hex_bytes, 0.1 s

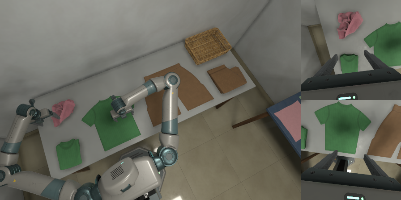R -149 1178 290, 0 100 0, 90 0 43, 108. L -673 1214 265, 0 100 0, 90 0 43, 109. Base. Camera 1519, 3 94 33, 100 -3 0

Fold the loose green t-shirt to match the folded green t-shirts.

7B773D8D680280780230F8048818BA800800800307800800800
